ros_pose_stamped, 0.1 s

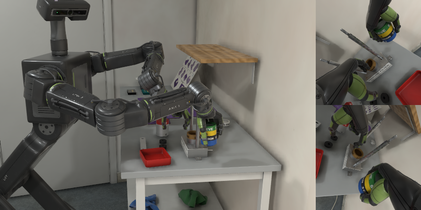R 609 -92 108, 14 -1 -99, 22 97 3, 50, tips 15 13 124, 21 77 126, 4 78 125, -13 71 121, -27 73 109. L 477 26 110, -3 15 -99, -97 -24 -1, 68, tips 15 -5 124, 23 -88 126, 6 -88 125, -10 -40 66, -21 -39 59. Base. Camera 598 -1274 558, -14 95 -27, 99 15 0
right_pose: {position: {x: 0.6086, y: -0.0922, z: 0.1080}, orientation: {x: 0.113, y: 0.991, z: 0.005, w: 0.071}}
right_gripper: {position: 0.0496}
right_thumb: {thumb_x: 0.0149, thumb_y: 0.0129, thumb_z: 0.1244}
right_index: {index_x: 0.0208, index_y: 0.0769, index_z: 0.1256}
right_middle: {middle_x: 0.0042, middle_y: 0.0780, middle_z: 0.1253}
right_ring: {ring_x: -0.0127, ring_y: 0.0714, ring_z: 0.1214}
right_little: {little_x: -0.0274, little_y: 0.0731, little_z: 0.1091}
left_pose: {position: {x: 0.4769, y: 0.0264, z: 0.1102}, orientation: {x: -0.786, y: 0.614, z: 0.058, w: 0.051}}
left_gripper: {position: 0.0676}
left_thumb: {thumb_x: 0.0153, thumb_y: -0.0055, thumb_z: 0.1245}
left_index: {index_x: 0.0235, index_y: -0.0880, index_z: 0.1255}
left_middle: {middle_x: 0.0065, middle_y: -0.0881, middle_z: 0.1255}
left_ring: {ring_x: -0.0095, ring_y: -0.0399, ring_z: 0.0662}
left_little: {little_x: -0.0211, little_y: -0.0390, little_z: 0.0594}
base: {forward: 0.0000, left: 0.0000, turn_left: 0.000}

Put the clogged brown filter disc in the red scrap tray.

right_pose: {position: {x: 0.6089, y: -0.0916, z: 0.1081}, orientation: {x: 0.113, y: 0.991, z: 0.005, w: 0.071}}
right_gripper: {position: 0.0348}
right_thumb: {thumb_x: 0.0159, thumb_y: 0.0357, thumb_z: 0.1204}
right_index: {index_x: 0.0202, index_y: 0.0632, index_z: 0.1234}
right_middle: {middle_x: 0.0040, middle_y: 0.0699, middle_z: 0.1233}
right_ring: {ring_x: -0.0124, ring_y: 0.0695, ring_z: 0.1208}
right_little: {little_x: -0.0270, little_y: 0.0734, little_z: 0.1091}
left_pose: {position: {x: 0.5207, y: 0.0340, z: 0.1091}, orientation: {x: -0.789, y: 0.609, z: 0.055, w: 0.052}}
left_gripper: {position: 0.0679}
left_thumb: {thumb_x: 0.0154, thumb_y: -0.0060, thumb_z: 0.1245}
left_index: {index_x: 0.0234, index_y: -0.0880, index_z: 0.1255}
left_middle: {middle_x: 0.0064, middle_y: -0.0878, middle_z: 0.1255}
left_ring: {ring_x: -0.0096, ring_y: -0.0399, ring_z: 0.0662}
left_little: {little_x: -0.0209, little_y: -0.0394, little_z: 0.0594}
base: {forward: 0.0002, left: 0.0000, turn_left: 0.000}
